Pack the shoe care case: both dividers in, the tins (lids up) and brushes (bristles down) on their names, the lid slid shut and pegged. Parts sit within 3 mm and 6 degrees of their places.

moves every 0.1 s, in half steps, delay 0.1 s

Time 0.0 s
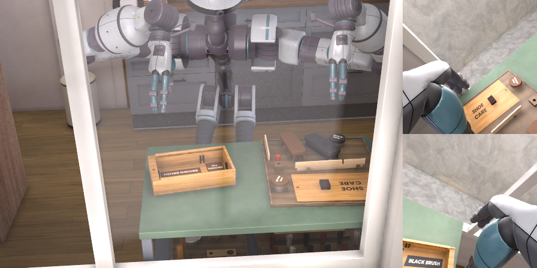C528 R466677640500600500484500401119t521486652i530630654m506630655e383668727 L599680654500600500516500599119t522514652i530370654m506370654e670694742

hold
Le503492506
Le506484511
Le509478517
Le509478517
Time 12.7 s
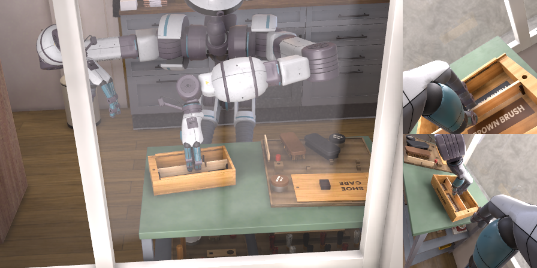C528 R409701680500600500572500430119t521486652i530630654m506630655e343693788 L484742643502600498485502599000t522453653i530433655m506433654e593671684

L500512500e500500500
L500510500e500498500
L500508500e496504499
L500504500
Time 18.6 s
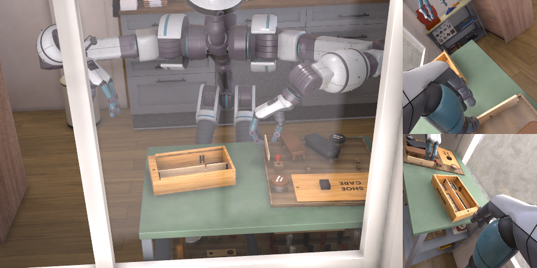C528 R409701680500600500572500430119t521486652i530630654m506630655e343693788 L549734670500600500600500499022t521463653i530421655m506421654e665687733

L500502500
L500510497
L500520497
L501534496
L503542497e501508501
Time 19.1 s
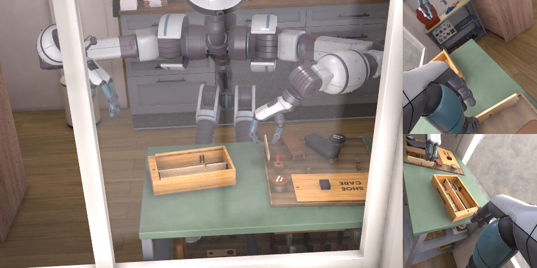C528 R409701680500600500572500430119t521486652i530630654m506630655e343693788 L549736669500600500600500499022t521463653i530421655m506421654e665688732

L501538499e501504501
L500524500
hold
hold
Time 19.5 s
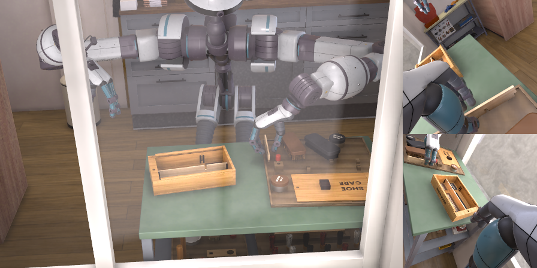C528 R409701680500600500572500430119t521486652i530630654m506630655e343693788 L549743669500600500600500499022t521463653i530421655m506421654e665689733

Li500502500
Lt500496500i500505500m500504500
Lt500495500i500506500m500505500
Li500507500m500505500
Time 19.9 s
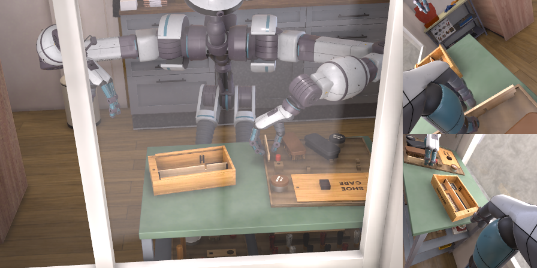C528 R409701680500600500572500430119t521486652i530630654m506630655e343693788 L549743669500600500600500499015t522460653i530425655m506424654e665689733

Lt500496500i500507499m500505500
Lt500496500i500507499m500505500
Lt500496500i500506500m500505500
Lt500496500i500504500m500505500
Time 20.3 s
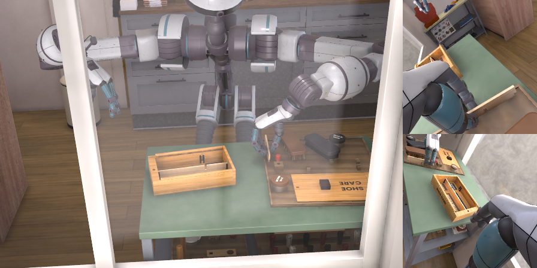C528 R409701680500600500572500430119t521486652i530630654m506630655e343693788 L549743669500600500600500499004t522456653i530432655m506430655e665689733

Lt500501500i500499500m500505500
L500502500t500497499i499503499m500500499
Lt501491498i499507498m500501499
Lt501486495i499510496m500501498
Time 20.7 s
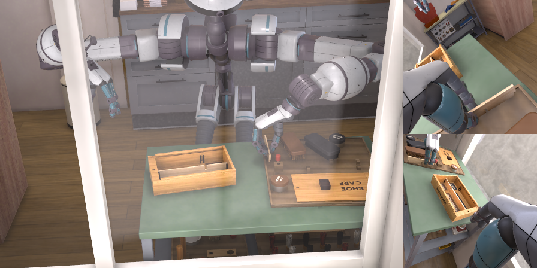C528 R409701680500600500572500430119t521486652i530630654m506630655e343693788 L549743669500600500600500499002t522455653i530433655m506432654e665689733

Lt501486495i500511496m500503498
Lt501486495m500505498
hold
hold
L500498500
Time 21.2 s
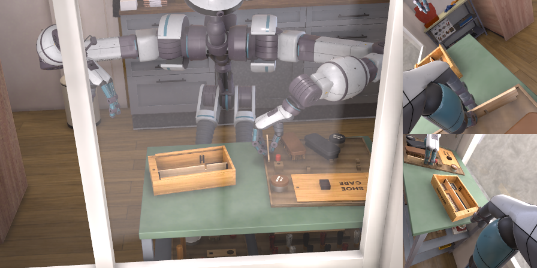C528 R409701680500600500572500430119t521486652i530630654m506630655e343693788 L549743669500600500600500499000t521454653i530434655m506432654e665689733

L500488500
L500474500
L497450497
L490430493
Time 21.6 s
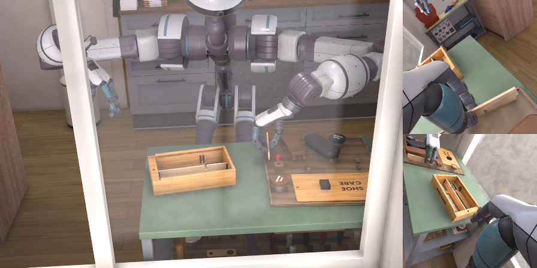C528 R409701680500600500572500430119t521486652i530630654m506630655e343693788 L549738669500600500600500499000t521454653i530435655m506432654e665688732

L469422481500496500500e478470471
L444432469499492501500e461466451
L420456456499490501500e448470436
L410482449497488503500e439480430
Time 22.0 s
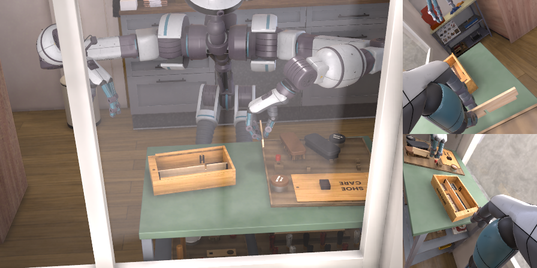C528 R409701681500600500572500430119t521486652i530630654m506630655e343693788 L539725663499600499600501503000t521454653i530435655m506432654e658682724

L406496445497488503500e438486432
L406498445494488503500e435486435
L406500445494488503500e431486436
L406498445494486503500e430486440
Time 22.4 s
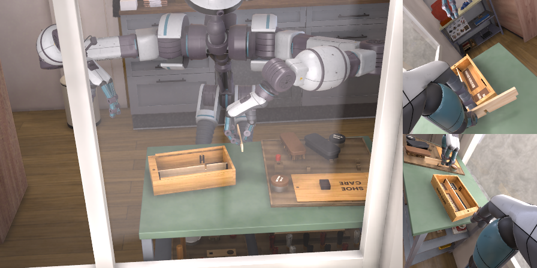C528 R409701680500600500572500430119t521486652i530630654m506630655e343693788 L519724652498600498599502512000t521454653i530435655m506432654e644679710

L406500445494486503500e427484443
L407502447494488503500e430488449
L419514455494490503500e438498457
L436526463496492504500e447502466
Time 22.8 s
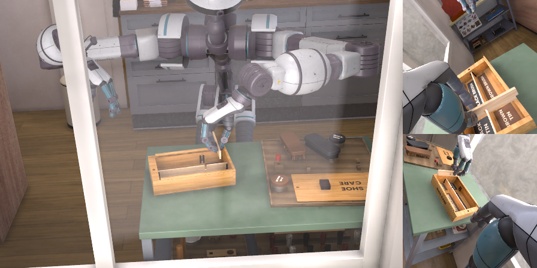C528 R409701680500600500572500430119t521486652i530630654m506630655e343693788 L501725642498600495598503520000t521454653i530435655m506432654e629676699

L463532478497494503500e471510481
L487530490e489510492
L499520499
L501506499
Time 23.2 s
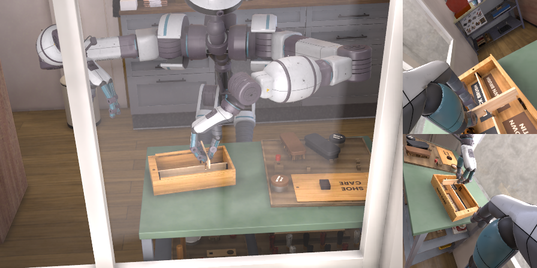C528 R409701680500600500572500430119t521486652i530630654m506630655e343692789 L496730639497600494597505523000t521454653i530435655m506432654e625678696

hold
Lt502487496
hold
L500504500497500503500
L500506500
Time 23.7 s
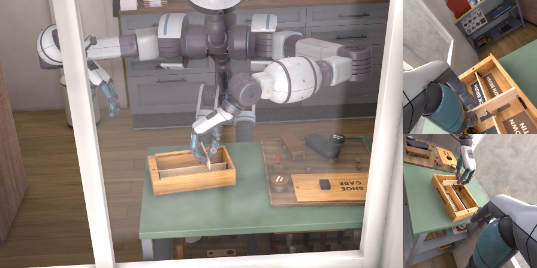C528 R409701680500600500572500430119t521486652i530630654m506630655e343693789 L496730639496600494597505523000t521454653i530435655m506433654e625678696

L500510500497500503500
L500510500
L500512500
L500510500
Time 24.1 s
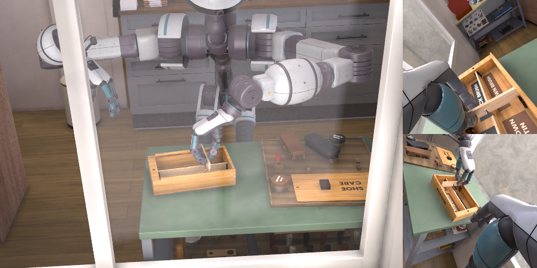C528 R409701680500600500572500430119t521486652i530630654m506630655e343693789 L496732638495600492597507522000t521454653i530435655m506433654e626680697

L499512501
L499512501
L500512500503500500500
L501510499507500501500
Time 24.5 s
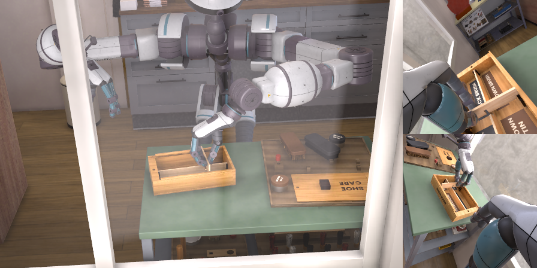C528 R409701680500600500572500430119t521486652i530630654m506630655e343693789 L496735639495600492597507522000t521454653i530435655m506433654e626681697

L501510496509500503500
L500512497507500501500
L500512497
L500512500
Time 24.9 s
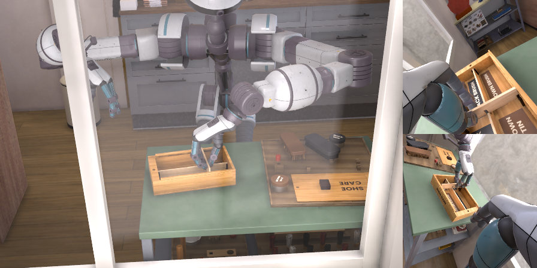C528 R409701680500600500572500430119t521486652i530630654m506630655e343693789 L496737638494600497597507523000t521454653i530435655m506433654e626683696

L500510500
L500512500
L500512500
L500512500
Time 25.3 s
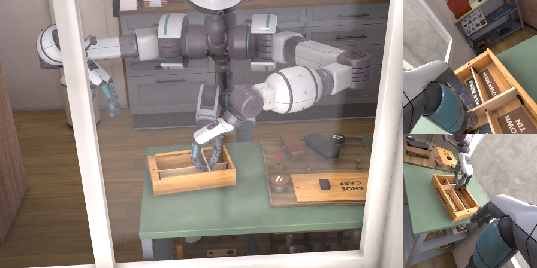C528 R409701680500600500572500430119t521486652i530630654m506630655e343693789 L496739638494600497597507523000t522454653i530435655m506433654e625684696

L500510500e500498500
L500510500m500505497
L500510500
L500512500
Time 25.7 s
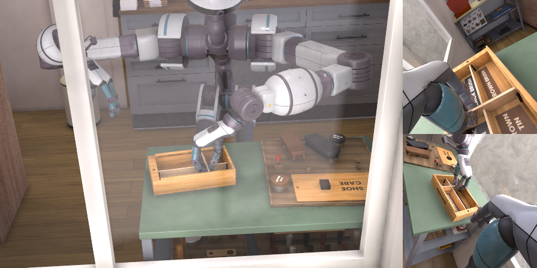C528 R409701680500600500572500430119t521486652i530630654m506630655e343693789 L496741638494600497597507523000t522454653i530435655m506433654e625685696

L500512500
L500510500
L500510500
L500508500
